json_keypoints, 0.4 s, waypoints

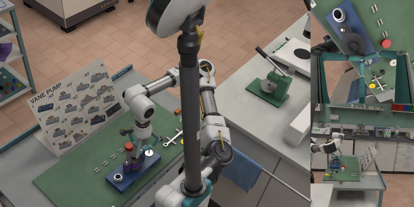R 367 -95 86, 0 0 -100, 51 -86 0, 9, tips 0 -11 167, 10 5 168, -9 5 168. Camera -281 596 1375, 45 -53 -72, -73 -68 5
{"arm": {"points": [367.2, -95.3, 206.0, 360.1, -82.5, 86.1, 374.9, -107.5, 86.0], "thumb": [0.0, -11.2, 167.1], "index": [10.1, 5.2, 167.8], "middle": [-9.0, 4.8, 167.6]}}

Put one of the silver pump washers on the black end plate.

{"arm": {"points": [367.2, -95.6, 205.8, 359.0, -80.7, 85.9, 376.3, -109.7, 85.8], "thumb": [0.0, -13.9, 167.5], "index": [12.6, 6.3, 167.9], "middle": [-11.4, 5.9, 167.7]}}
